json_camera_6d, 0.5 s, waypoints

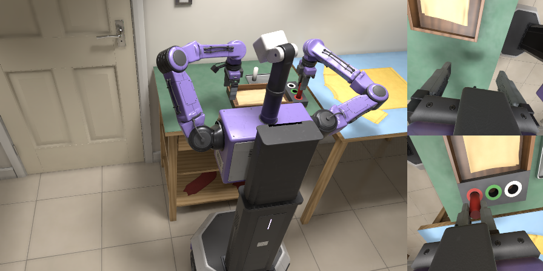R 482 -245 1699, -6 72 69, -18 -69 70, 23. L 119 -207 1586, -6 72 69, 18 69 -70, 94. Base. Camera 1087, 6 -72 -69
{"right": {"position": [0.482, -0.245, 1.699], "rotation": [-0.982, 0.085, -0.169, -0.181, -0.689, 0.702], "gripper": 0.023}, "left": {"position": [0.119, -0.207, 1.586], "rotation": [0.982, -0.079, 0.170, 0.177, 0.692, -0.700], "gripper": 0.094}, "base": [0.000, 0.000, 0.000]}

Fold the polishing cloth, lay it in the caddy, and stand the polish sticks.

{"right": {"position": [0.480, -0.221, 1.723], "rotation": [-0.980, 0.091, -0.178, -0.191, -0.690, 0.698], "gripper": 0.000}, "left": {"position": [0.119, -0.207, 1.586], "rotation": [0.979, -0.091, 0.180, 0.192, 0.693, -0.695], "gripper": 0.094}, "base": [0.000, 0.000, -0.001]}
